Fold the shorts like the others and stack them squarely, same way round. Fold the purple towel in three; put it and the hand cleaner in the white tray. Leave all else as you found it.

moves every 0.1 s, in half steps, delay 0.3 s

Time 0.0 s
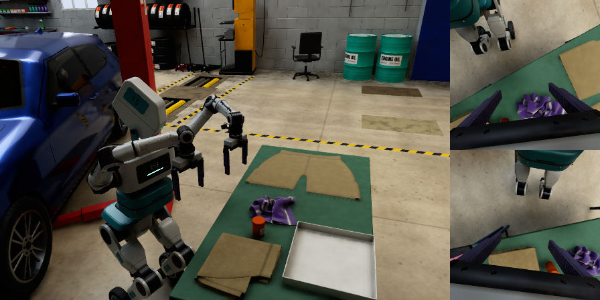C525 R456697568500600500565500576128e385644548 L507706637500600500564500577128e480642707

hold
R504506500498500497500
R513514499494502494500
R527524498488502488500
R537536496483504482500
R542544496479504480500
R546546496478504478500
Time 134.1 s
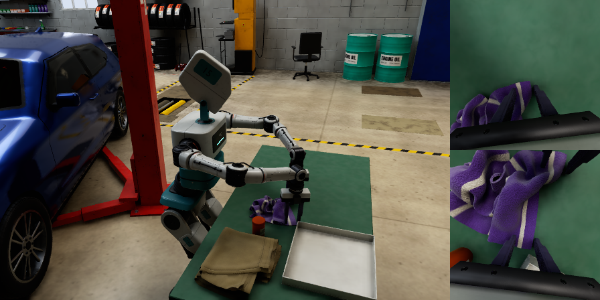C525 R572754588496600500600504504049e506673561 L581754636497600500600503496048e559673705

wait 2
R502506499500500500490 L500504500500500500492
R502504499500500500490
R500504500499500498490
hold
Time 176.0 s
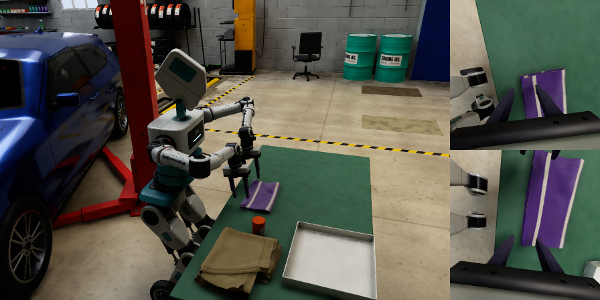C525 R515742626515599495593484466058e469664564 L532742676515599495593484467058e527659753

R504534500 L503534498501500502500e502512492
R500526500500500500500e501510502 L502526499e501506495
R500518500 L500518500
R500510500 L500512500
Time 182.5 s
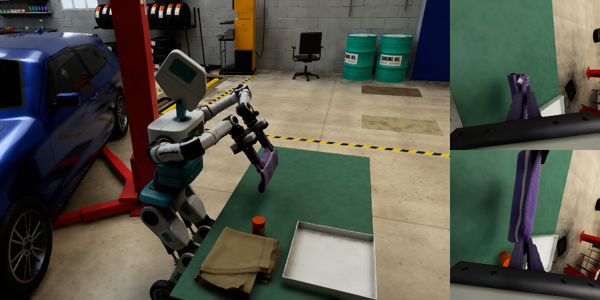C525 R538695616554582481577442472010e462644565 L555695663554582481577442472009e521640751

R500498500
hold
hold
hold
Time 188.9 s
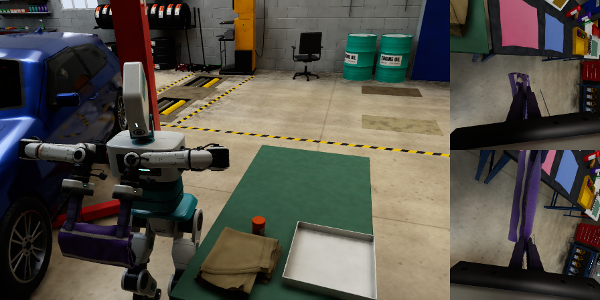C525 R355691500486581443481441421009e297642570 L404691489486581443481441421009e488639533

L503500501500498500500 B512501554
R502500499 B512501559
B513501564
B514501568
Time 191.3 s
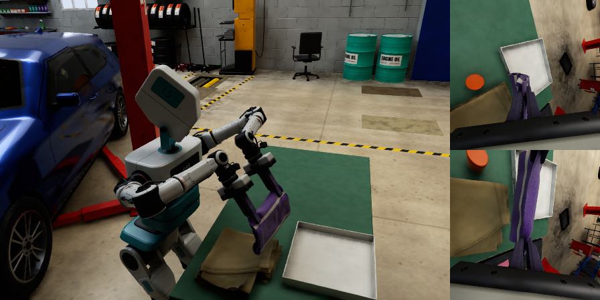C525 R525691507551581471570441460009e438642470 L550691550551581471570441460009e532639641

B506500528
R499498498 L499500498 B504500521
B503500514
L499500498 B502500506
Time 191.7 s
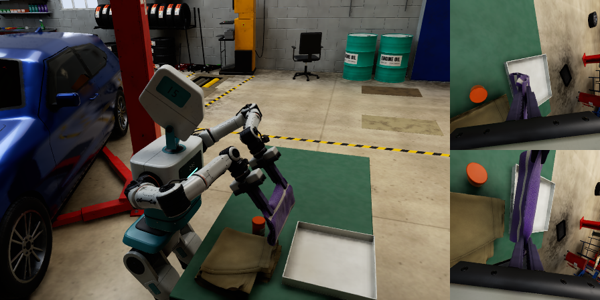C525 R537691518555581477574441469009e457642471 L557691564554581477574441468009e528639653

R499500498
hold
L500500500498498501500
hold
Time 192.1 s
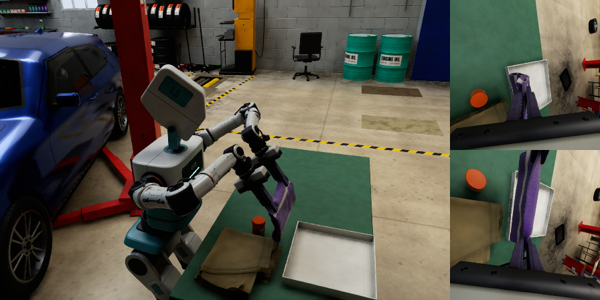C525 R541691521555581479575441471009e463642472 L558691568555581479575441471009e526639657

hold
hold
hold
hold
hold
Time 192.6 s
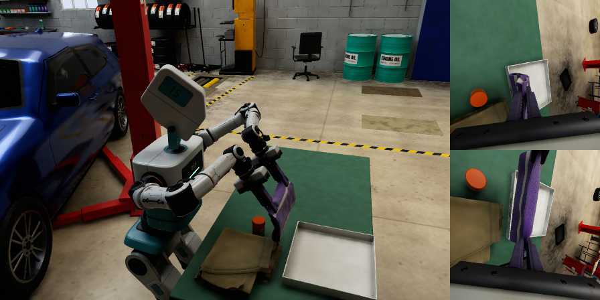C525 R540691521555581479575441471009e463642472 L558691568555581479576441471009e526639657

R510500497 L510500497
R520502490499498498500 L518502492499498498500
R531506486498498497500 L531506486498498497500
R542508480497498495500 L540508481497498495500
R548508479497498495500 L546508480497498495500
R550508478496498493500 L548508479496498493500
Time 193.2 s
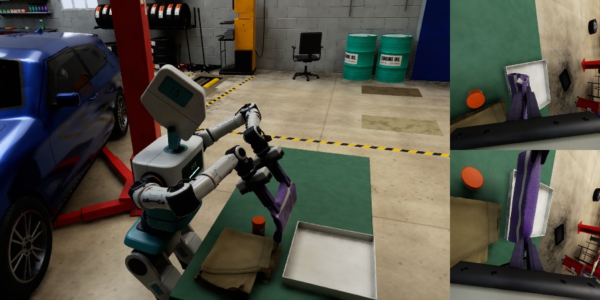C525 R543692520556580479575440472009e463643472 L561692566556580479575441472009e526639656

R550508478496498493500 L548508479496498493500
R550510478496498493500 L549508480498498492500
R550510478498498492500 L550510478498498492500e505508481
R550512478498498492500 L550512478496498493500e505508481
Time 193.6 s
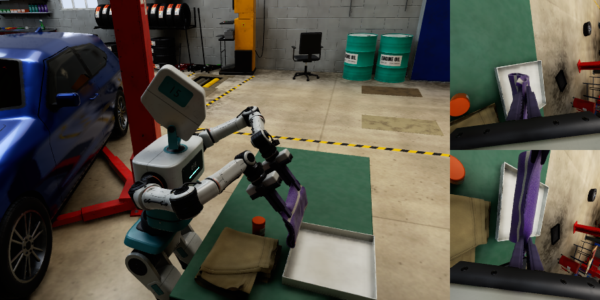C525 R553693516559578478573437473009e466646472 L570693563558578478574438473009e528642652

R550510478496498493500 L548510479496498493500
R550512478496498493500 L549512480496500493500
R548514479498498492500 L548514479498500492500
R548514479498500492500 L548514479498498492500
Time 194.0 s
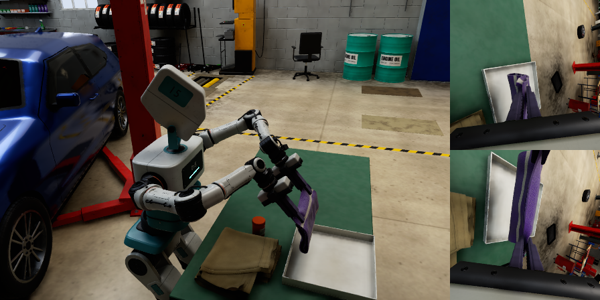C525 R564696511562575478571434474009e469649473 L581696558562575478571434475009e530644647

R550514478496500493500 L548512479495500491500
R548516479496500493500 L548516479495500491500
R548516479497500490500 L548518479496500493500
R547518477497498490500 L548518479498500492500e503514473
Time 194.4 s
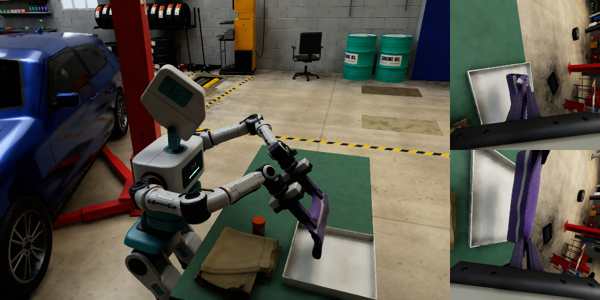C525 R575699506566572477568431476009e472653475 L592699553566572478568431476009e532648642

R548518479498498492500 L548518479497500490500
R546518480498500492500 L548518479497500490500
R547520481496500493500 L546520480496500493500
R547520481495500491500 L547520481496500493500
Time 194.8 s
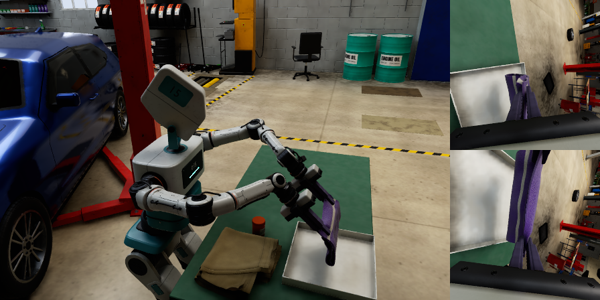C525 R587704501569568476564427478009e476657478 L605703548569568476564427477009e533653636

R547520481497500490500 L547520481498500492500
R546522480498500492500 L546522480498500492500
R546522480499500494500 L547524481498500492500
R547524481499500494500 L547524481
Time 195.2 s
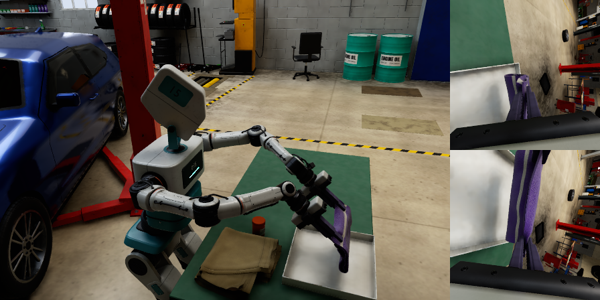C525 R598708497572564474561423479008e480661483 L615708544572564474561423479009e533658630

R545526482496500493500 L545524482497500495500
R542528484 L543528482496500493500
R538536486499500494500 L537536485
R529540490500500496500 L528540488
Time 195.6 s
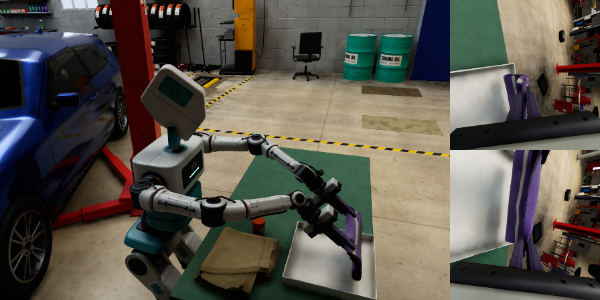C525 R607713493574562474558421480008e485667489 L624713540574562474558422479009e532665620

R500536500500500500500 L502536499500498500500
R471528510502500503500 L474530511502498503500
R458524516502500508500 L459524517503500505500e524482553
R454526516503500510500 L453526519503500510500e520482549
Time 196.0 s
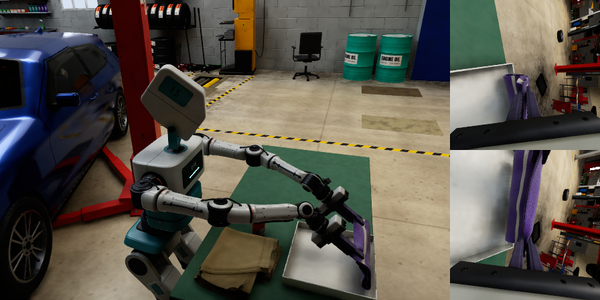C525 R615722491575560473557420480008e490674499 L632722537575560473557420480009e528674609

R452530517503500510500 L453530519503500512500
R454532516504500511500 L455532518504500511500
R456536517505500513500 L456536517504500511500
R459540517505500513500 L458538516504500511500
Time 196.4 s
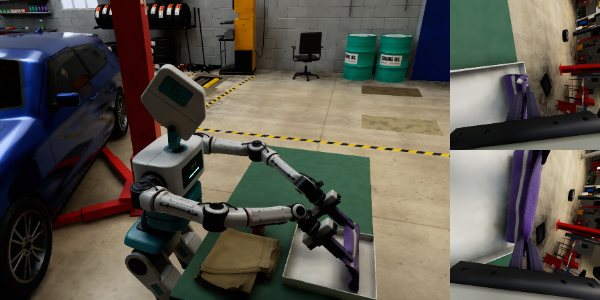C525 R606728494572564474561423479008e486674491 L623728541572565475561424479009e532672618

R462544514503500512500e494502490 L462542514505500513500e503500512
R466546513504500514500 L464546514505500513500e502502508
R469542511505500513500 L468544512504500514500
R471540510504500511500 L472542512505500513500
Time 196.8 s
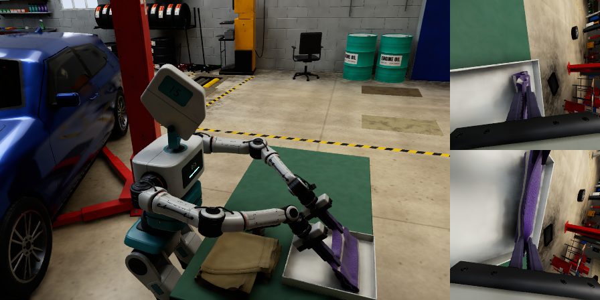C525 R597735497567570476566429477008e483674486 L615735544568570476566428477009e534672624

R476536510503500510500 L477534509503500510500
R482530508504500507500 L482528506502500508500
R489520504503500505500 L490520506503500505500
R492512502 L492512502502500503500
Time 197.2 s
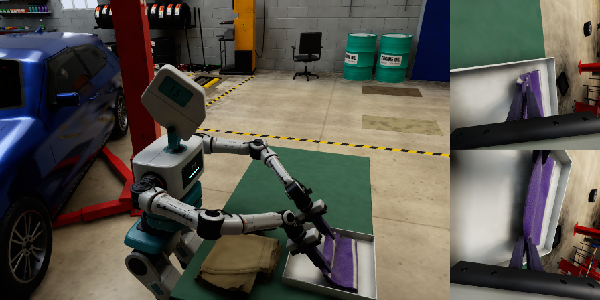C525 R590745499561576478572435475008e482676484 L608745546561576478572435475008e534674626

R496506500502502503500 L494506501
L498502501
L501502502501500502500
hold
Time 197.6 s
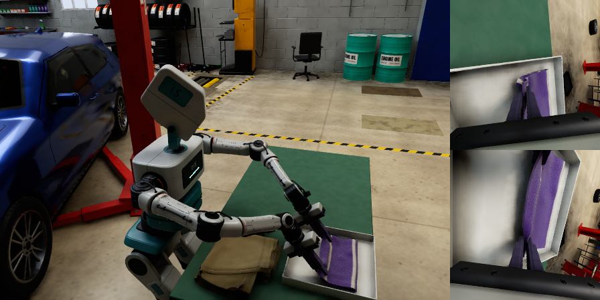C525 R588749501559578480574438474008e482678484 L605749547558579479574438474008e534676626

hold
R498498501500500500513 L497496499500500500513
R497494502 L496494500500500500514
R492494502499500503500 L493494504501500502500
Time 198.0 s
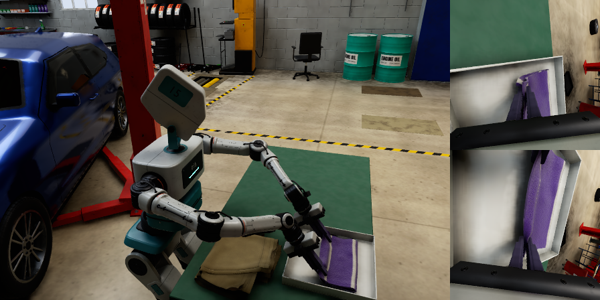C525 R587750500558579479574438473008e482678484 L605750547558579479574438474008e534676626

R489496504501500506500 L490496506503500505500
R482498506504500511500 L482496506504500511500
R476498507506500515500 L476498507505500516500
R471498510507500519500 L471498510507500519500
